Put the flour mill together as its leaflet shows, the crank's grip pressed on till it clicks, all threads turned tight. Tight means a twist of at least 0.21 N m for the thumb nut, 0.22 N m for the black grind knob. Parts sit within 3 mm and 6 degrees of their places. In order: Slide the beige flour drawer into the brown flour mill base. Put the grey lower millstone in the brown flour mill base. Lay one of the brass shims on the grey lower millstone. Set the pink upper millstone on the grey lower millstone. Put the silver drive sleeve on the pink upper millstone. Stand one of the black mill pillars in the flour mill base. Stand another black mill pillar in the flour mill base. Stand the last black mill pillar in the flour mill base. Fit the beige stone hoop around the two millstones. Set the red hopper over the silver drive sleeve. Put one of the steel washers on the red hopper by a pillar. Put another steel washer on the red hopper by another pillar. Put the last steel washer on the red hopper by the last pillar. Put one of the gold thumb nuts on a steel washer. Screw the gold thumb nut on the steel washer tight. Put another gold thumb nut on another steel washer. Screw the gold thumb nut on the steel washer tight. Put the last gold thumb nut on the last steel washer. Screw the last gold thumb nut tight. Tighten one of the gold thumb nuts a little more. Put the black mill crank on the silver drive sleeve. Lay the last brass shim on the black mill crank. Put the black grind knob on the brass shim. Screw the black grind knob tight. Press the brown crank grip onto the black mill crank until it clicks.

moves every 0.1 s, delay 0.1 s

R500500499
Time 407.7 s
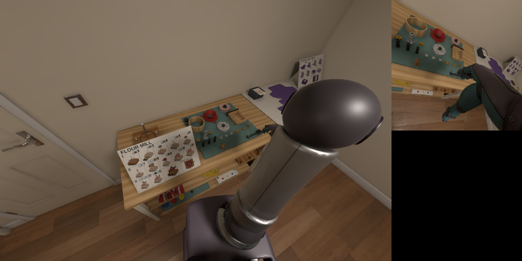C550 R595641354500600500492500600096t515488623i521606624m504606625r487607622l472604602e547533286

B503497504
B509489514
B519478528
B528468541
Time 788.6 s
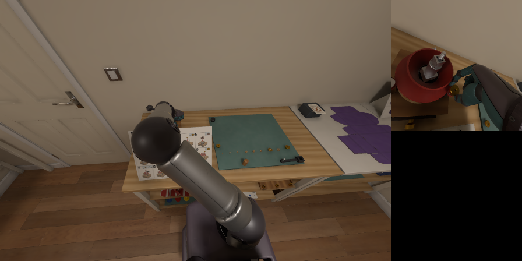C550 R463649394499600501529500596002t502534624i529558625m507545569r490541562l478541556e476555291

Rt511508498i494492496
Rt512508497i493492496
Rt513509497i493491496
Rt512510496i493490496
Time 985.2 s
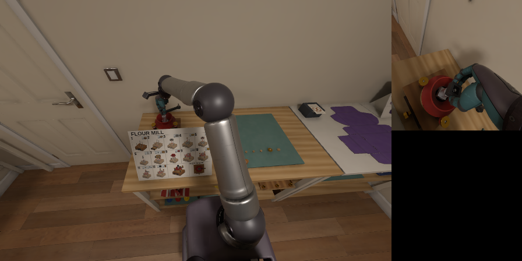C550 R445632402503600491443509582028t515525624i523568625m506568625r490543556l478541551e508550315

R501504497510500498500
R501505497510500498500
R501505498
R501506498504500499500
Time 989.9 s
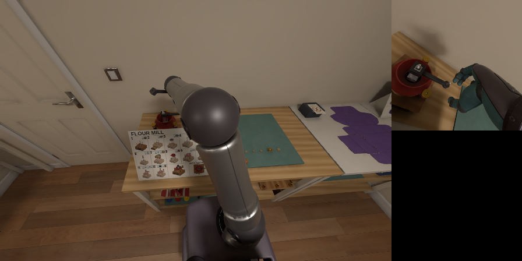C550 R478620396505600501500499600037t515521624i523573626m507573625r490540566l479539560e507536289

R572501484500504501500
R571507483500504500500
R570512484500505500500
R569518484500505500500
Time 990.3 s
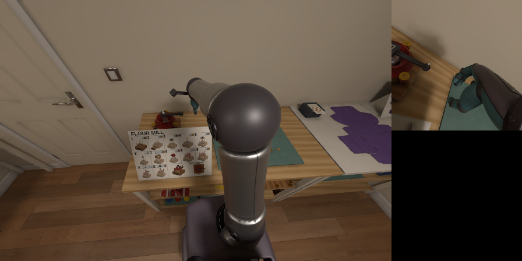C549 R504622391504600501504499600037t515521624i524574626m507573625r490540566l479539560e520534284

R568522485500504501500
R567525485500504501500
R566528485500504501500
R566529485500504500500
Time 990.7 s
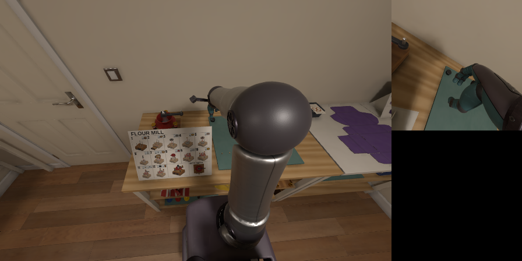C549 R529629386503600500510499600037t515521624i524574626m507573625r490540566l479539560e528532283

R566530485500504500500
R566530485500504500500
R566531485500504501500
R566530485500504501500
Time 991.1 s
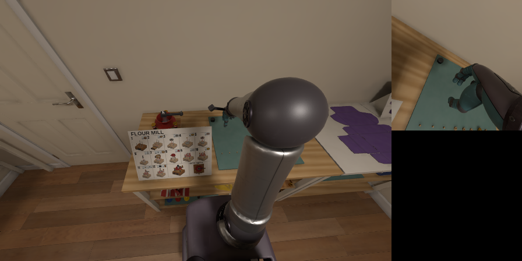C549 R547638382503600500513500599037t515521624i524574626m507573625r490540566l479539560e534532285

R566530485500504501500
R566530485501504500500
R566530484501504500500
R566530484501504500500
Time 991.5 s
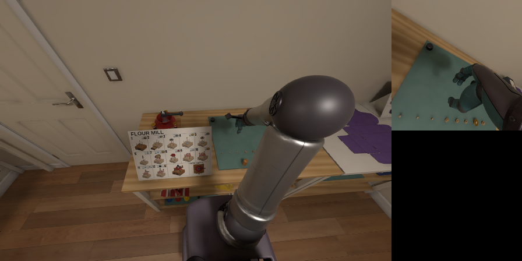C549 R568648378502600500517500598037t515521624i524574626m507573625r490540566l479539560e548534290

R566530484500504501500
R566530485500504501500
R566530485500504501500
R566530485501504500500
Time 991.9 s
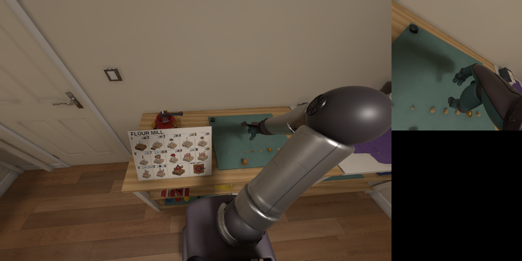C549 R591660373501600500522500598037t515521624i524574626m507573625r490540566l479539560e573542290

R565530485501505500500
R562529485501504500500
R558527486500504501500
R548522488
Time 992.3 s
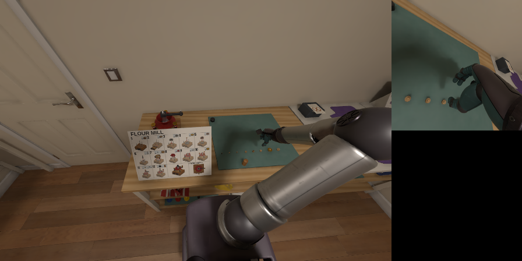C549 R612669369501600500527500596037t515521624i524574626m507573625r490540566l479539560e590552287

R536517491500502500500
R521510494
hold
hold
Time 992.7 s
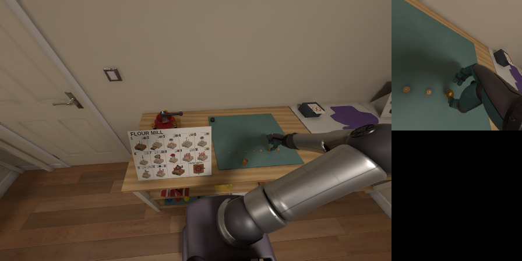C549 R623675366500600500529500596037t515521624i524574626m507573625r490540566l479539560e596556285

hold
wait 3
R498499500
R497499500
hold
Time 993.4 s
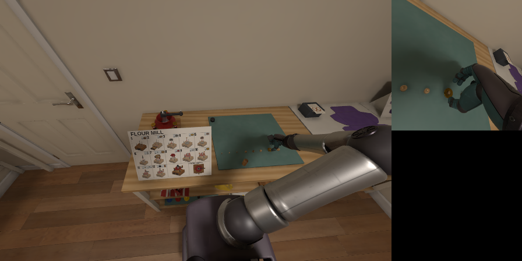C549 R624675366500600500529500596037t515521624i524574626m507573625r490540566l479539560e597557285

hold
hold
R499507497500501500500
R499515496
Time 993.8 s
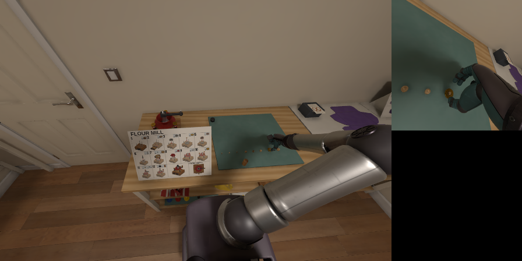C549 R623675366500600500529500596037t515521624i524574626m507573625r490540566l479539560e597557285

R499520495
R500519497501501500500
R500513498
hold
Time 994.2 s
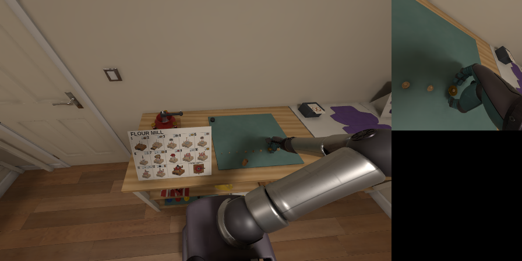C549 R623681365500600500530500595037t515521624i524574626m507573625r490540566l479539560e600560286

hold
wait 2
Rt500504501i500494500m500496501
hold
Rt500504500i500494499m500495500
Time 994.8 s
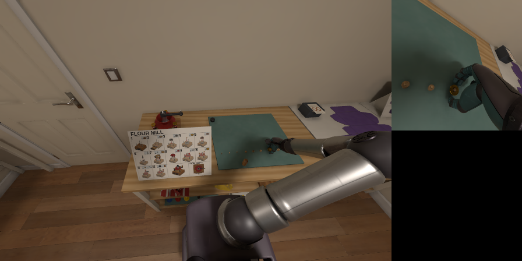C549 R623682365500600501530499595036t515521624i524573626m507573625r490540566l479539560e601562285

Rt500505500i500494500m500494500
Rt500505500i500495500m500494500
Ri500496500m500495500
Rt500499500i500499500
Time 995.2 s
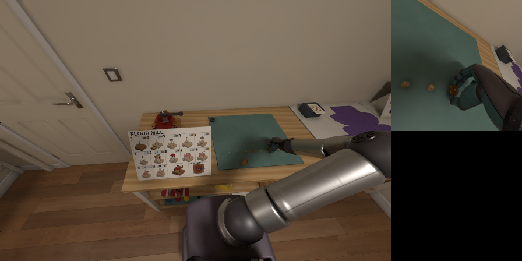C549 R623682365500600501530499595024t515527625i524565626m507566626r490540566l479539560e601562285

Rt500505499i500497499m499498499r500500499l500500499
Rt500510497i499495499m499496498r500500497l501500497
hold
R499497499t501510498i499495499m500495499r500500497
R499493499m500495498r500500497l501500497
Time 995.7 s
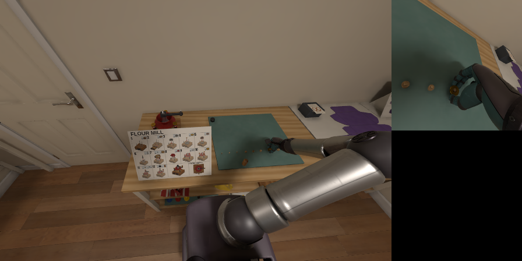C549 R623682365500600501530499595021t515528624i524564626m506565625r490540564l479539557e601562285

R499489499
R499488499r500500497
R499489499r500500497l500500498
hold
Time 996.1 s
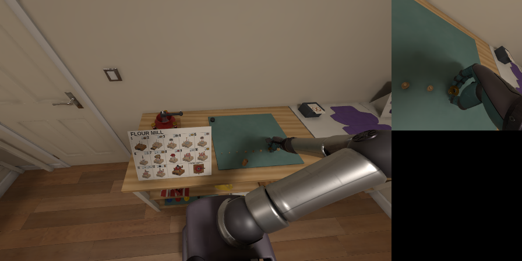C549 R623680365500600501530499595021t515528625i523563626m506564625r490540561l479539555e600560285

Rm500496499r500501497l500501498
hold
hold
R486492502500499500500r499501499l500501499
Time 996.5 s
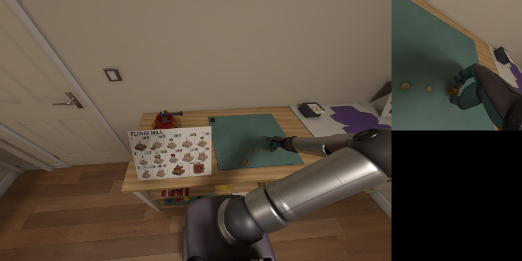C549 R623678365500600501530499595021t515528625i523563626m506564625r491541558l479540552e599559285

R471484506500498500500
R454475509500497500500
R443471511500497500500t500509497r500501499l500501499
R437469512500496500500
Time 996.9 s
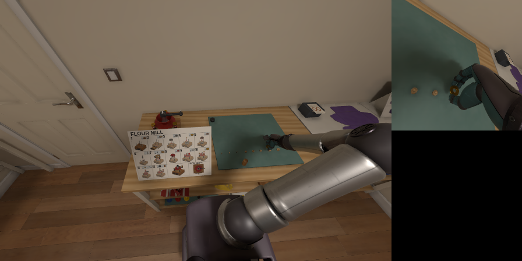C549 R616675367500600501529499596021t515528625i523563626m506564626r490541557l479541552e594555286

R435468513500496500500
R435468513500496500500
R435467513500496500500
R435467512500496501500
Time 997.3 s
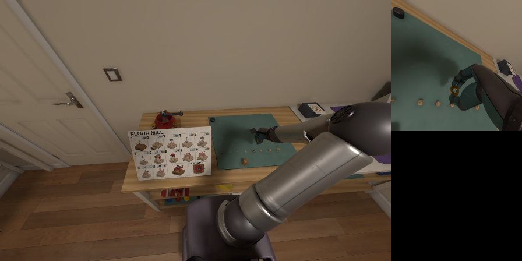C549 R596665371500600501524499597021t515528624i523563626m506565626r490542556l478542551e578544290

R435467512500496501500
R436467513500497501500
R436468513499496500500
R436468513500496500500
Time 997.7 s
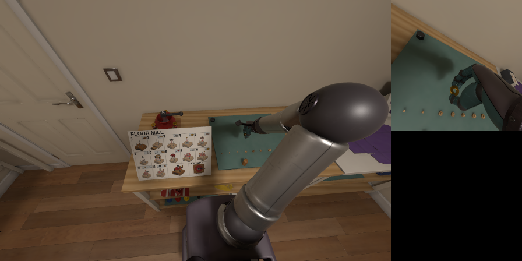C549 R575654375500600501520500598021t515528624i523563626m506565626r490542556l478542551e559537291

R436468512500496500500
R436468512500496500500
R436467513500496500500
R435467513500496500500
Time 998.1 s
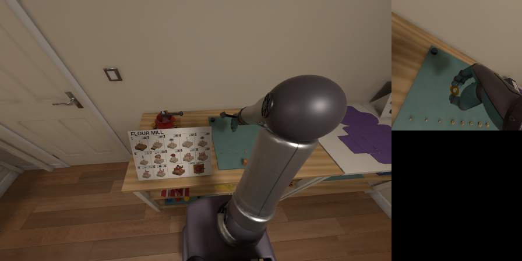C549 R553643380500600500516500599021t515528624i523563626m506565626r490542556l478542551e536533287

R435467513500496500500
R435468513500496501500
R434470513500496501500
R434473513500496501500
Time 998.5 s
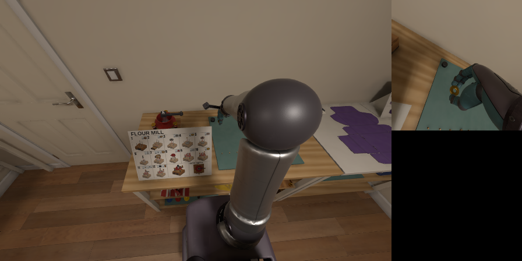C549 R534634384500600500512500599021t515528624i523563626m506565626r490542556l478542551e529532284

R433476513500496500500
R432480513500496500500
R430484513500496500500
R430488513500496500500
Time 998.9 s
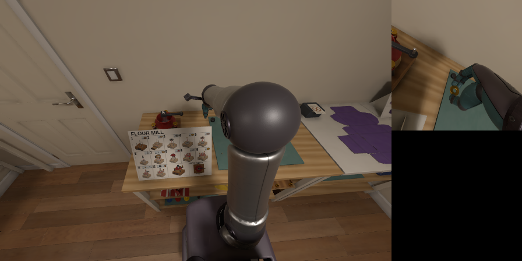C549 R513626389499600500508500600021t515528624i523563626m506565626r490542556l478542551e523533283

R430492514500496501500
R430496514500496501500
R429500514500495501500
R430504513500495500500
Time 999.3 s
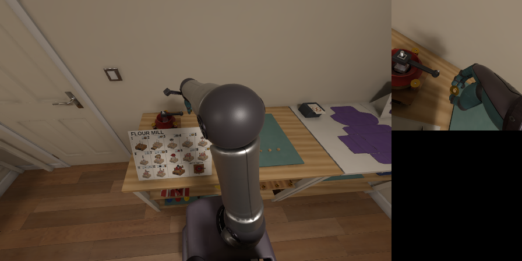C549 R490623394499600500503500600021t515528624i523563626m506565626r490542556l478542551e514536288

R430508513501495500500
R432510513501496501500
R436511513500496501500
R447509510500497501500
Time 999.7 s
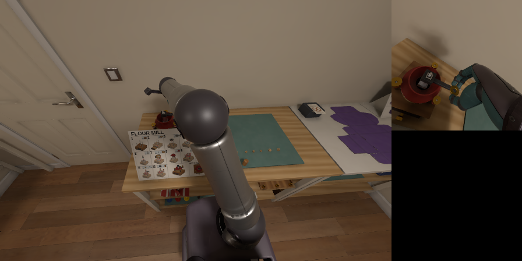C549 R467625398500600500498500600021t515528624i523563626m506565626r490542556l478542551e503543294

R461507508t502509498i499495498m500495498r500501500
R476504504
hold
hold
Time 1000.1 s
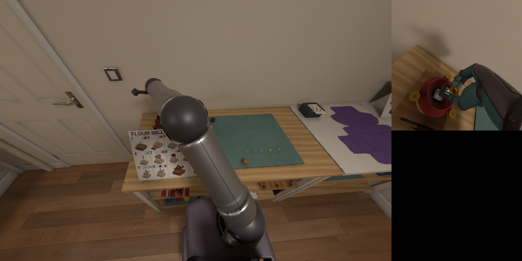C550 R446627402499600499495501600021t516528624i523563625m506564625r490543556l478542551e490548299

hold
hold
Rt500509499
hold
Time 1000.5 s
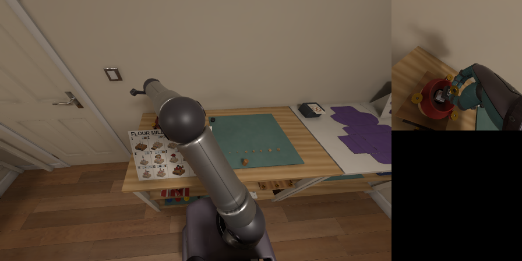C550 R444627402499600499495500600021t516528624i523563625m506564625r490543556l478542551e489549300

R503499499
R504499499
hold
hold
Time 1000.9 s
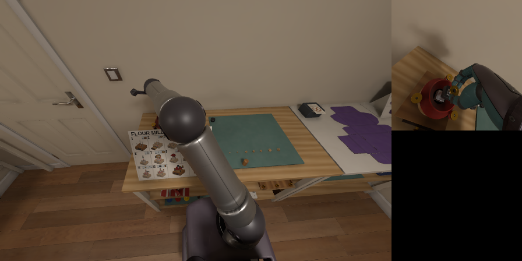C550 R445627402499600500495500600021t515527625i523563625m506564625r490543556l478542551e490549300

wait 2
R501500499
R501502499
R500504499
R500506499
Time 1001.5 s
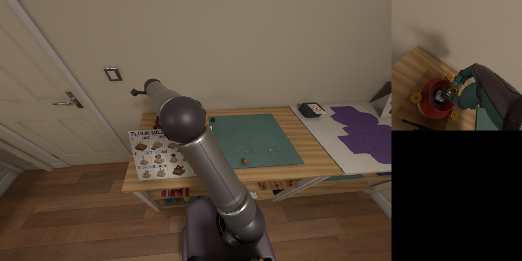C550 R445628402499600500495500600021t515527625i523563625m506564625r490543556l478542551e490549300

R501506499
R501506499
R502505499
R501505499
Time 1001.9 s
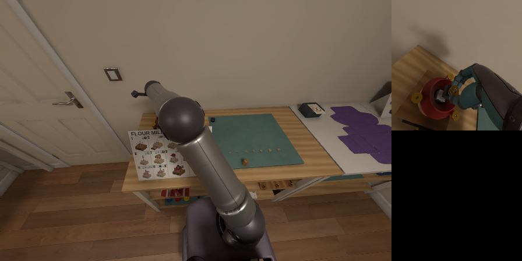C550 R445630402499600499495500600021t515528625i523563625m506564625r490543556l478542551e489549300

R501505499
R501505499
R501504499t500510497
hold
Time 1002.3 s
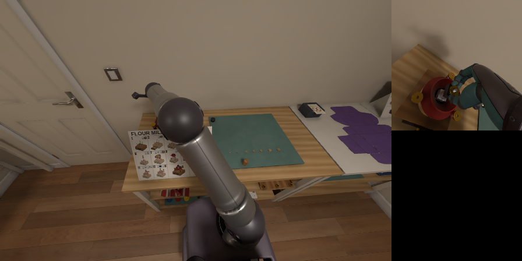C550 R445632402499600499495500600021t515528625i523563625m506564625r490543556l478542551e489550300

hold
hold
Rt500507498i500497499m500497499
Rt500502500i500499500m500499500
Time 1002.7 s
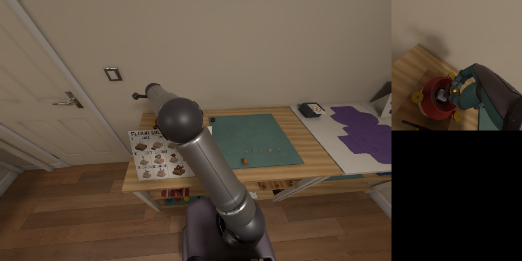C550 R445632402499600500495500600021t515528624i523563625m506564625r490543556l478542551e488550301

Rt500499500i500501500m500501500
Rt500497500i500504500m500504500
Rt500495500i500506500m500506500
Rt500494500i500507500m500508500r500498504l500499501
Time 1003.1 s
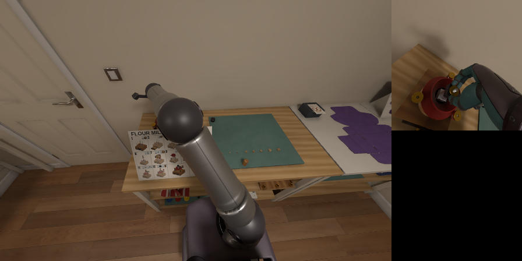C550 R445632402499600500495500600026t515525625i523565625m506566625r490543556l478542551e488550301

Rt500497500m500508500r500499504l501498505
Rm500503500r500498507l500498504
R503496499t500495500i500507500m500505500l500499503
R507486501r500499505l500499505
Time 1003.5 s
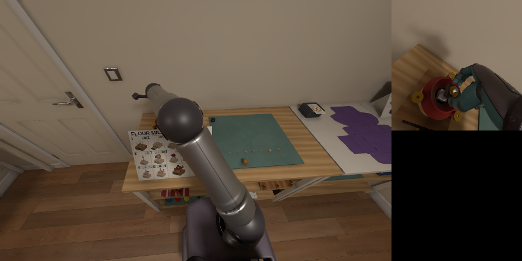C550 R445632402499600499495500600036t515521625i523571625m506574625r490541562l478540555e488550301

R515475504r500500502
R531469511500499500500r500500502
R547470517
R560475522500500499500
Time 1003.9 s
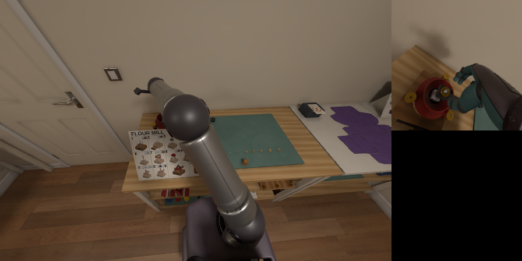C550 R450625404499600500494500600046t515516625i523577625m506577625r490540565l478539559e492548300

R565484524
R565498524
R564513523
R560528521
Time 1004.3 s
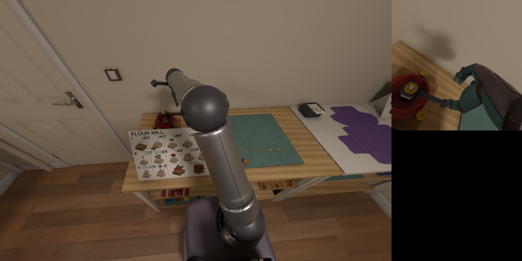C549 R476622412500600499495501600046t515516625i523577625m506577625r490540566l478539559e507546303

R556539520
R553544519
R552547518501500500500
R552547518
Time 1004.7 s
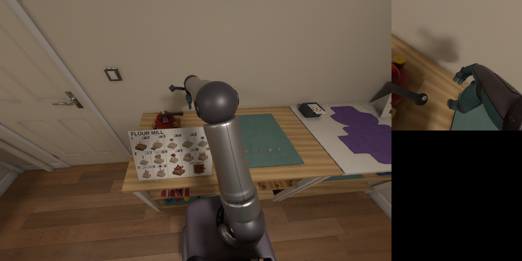C549 R494635419500600499495501600046t515516625i523577625m506577625r490540566l478539559e514548310

R552548518
R552547519
R552548519
R551547518
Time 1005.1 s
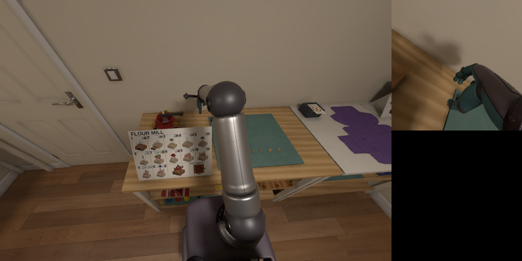C549 R510650425500600500495500600046t515516625i523577625m506577625r490540566l478539559e522553320

R551547518
R550546517
R546542516
R538535513501500499500
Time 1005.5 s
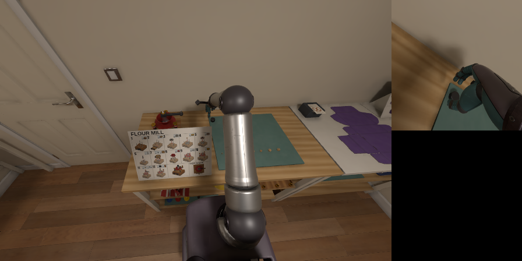C549 R526666431500600500495500600046t515516625i523577625m506577625r490540566l478539559e532562330

R528525510
R517514505
R508506502
hold
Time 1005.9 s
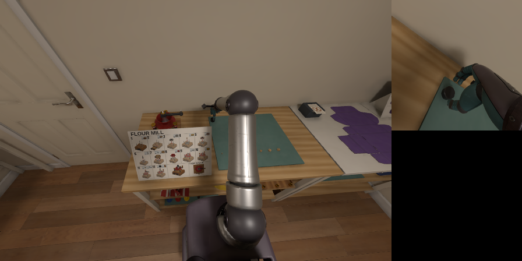C549 R535674435501600500495500600046t515516625i523577625m506577625r490540566l478539559e540569336

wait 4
R500499499
hold
hold
R499505498500500501500
R499511497
R499516497
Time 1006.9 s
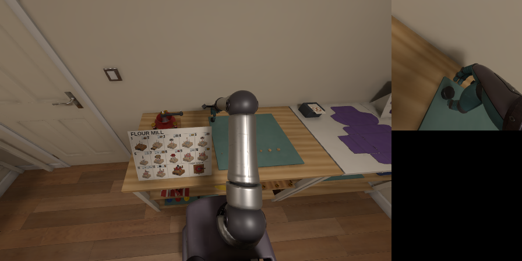C549 R535675435501600501495500600046t515516625i523577625m506577625r490540566l478539559e540570336

R500516498
R500515498
R500512499
hold
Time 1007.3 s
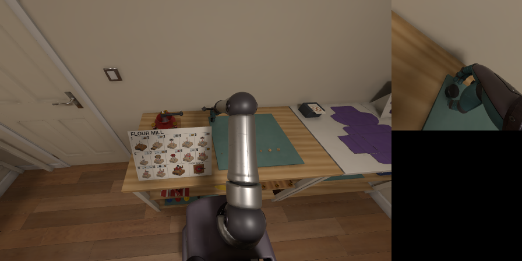C549 R535680434500600500495500600046t515516625i523577625m506577625r490540566l478539559e541573338

hold
hold
R501500499t500506500i500495500m500495500
hold
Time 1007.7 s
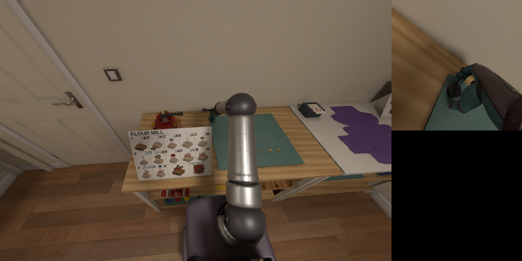C549 R535682434500600500495500600046t515516625i523577625m506577625r490540566l478539559e541574338

Rt500506500m500495500
Rt500505500i500496500m500495500
Rt500505500i500496500m500495500
Rt500505500i500496500m500495500
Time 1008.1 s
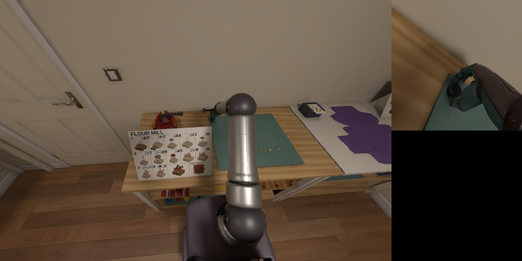C549 R535682434500600500495500600034t515522625i523572625m506571625r490540566l478539559e541574338

Rt500500499i500496500m500501500
R500499499i500498500m500501500
Rt501508498m500497499
Rt501514497i500497499m500494498r500500497l501501498
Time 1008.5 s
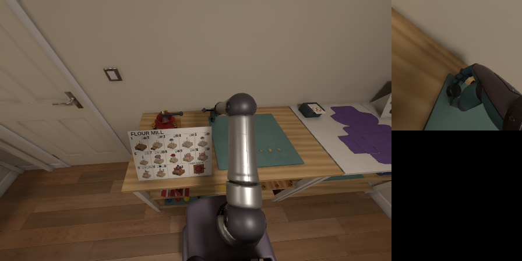C549 R535682434500600500495500600032t515523624i524569625m506570625r490540566l478539559e541574338

Rt501511498i500498499
R500495499t501510499i499495499l501501497
R501491499m500494499r500500497
R501488499t501511498l500500498
